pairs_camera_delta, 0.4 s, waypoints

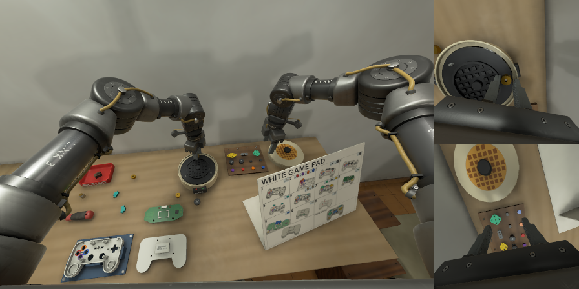R 233 2 742, 2 65 76, 12 75 -65, 64. L -95 47 785, 1 66 75, 34 -71 62, 28. Base. Camera 700, -2 -65 -76

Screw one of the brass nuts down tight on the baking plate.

R: position x=+0 y=+0 z=+1 rotation rx=+0.2 ry=-0.1 rz=+0.3 | L: position x=+0 y=+3 z=+0 rotation rx=-1.1 ry=-35.7 rz=-40.3 | base forward=+0 left=-1 turn_left=+0.0
